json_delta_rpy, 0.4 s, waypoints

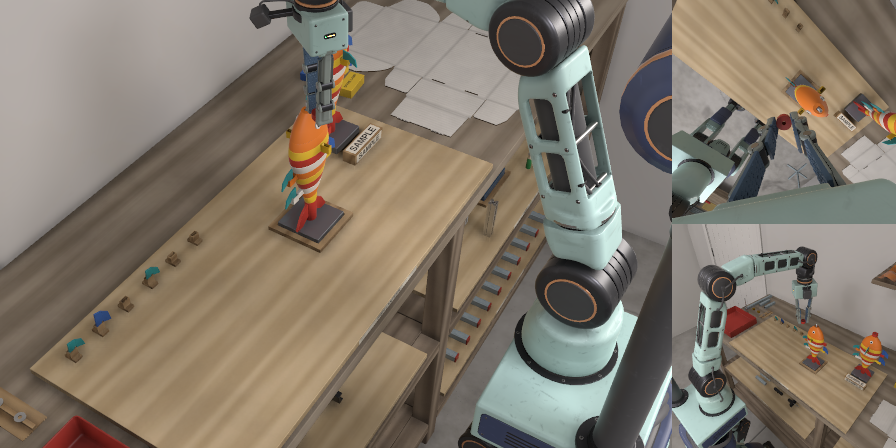R 502 -77 333, -1 0 -100, 82 -57 -1, 24. Base. Camera -76 821 1121, 37 -61 -70, -85 -52 0

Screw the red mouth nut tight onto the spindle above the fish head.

{"arm": {"position": {"x": 48.4, "y": -40.0, "z": -3.0}, "rotation": {"roll": -0.3, "pitch": -0.4, "yaw": 10.9}, "grip": 0.14}, "base": {"forward": -0.2, "left": 0.1, "turn_left": 0.0}}
